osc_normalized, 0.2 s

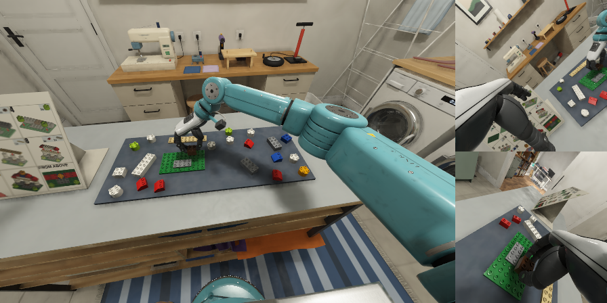R 553 72 932, -1 0 -100, 5 100 0, 26, tips 15 26 124, 24 67 125, 6 67 125. L 384 407 1233, 0 0 -100, -100 0 0, 96, tips 15 12 123, 21 -106 124, 4 -106 125. Base. Head -7 47. Camera 166 -9 1316, 68 -8 -73, -12 -99 0

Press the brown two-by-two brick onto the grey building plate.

[0.017, 0.169, -0.062, 0.007, -0.001, 0.030, 0.77, 0.000, 0.000, 0.000, 0.000, 0.000, 0.000, 0.000, 0.000, 0.000, 0.000, 0.000, 0.000, 0.000, 0.000, 0.000, -1.00, 0.000, 0.000, 0.000, 0.000, 0.000, 0.000, 0.000, 0.000, 0.000, 0.000, 0.000, 0.000, 0.000, 0.000]
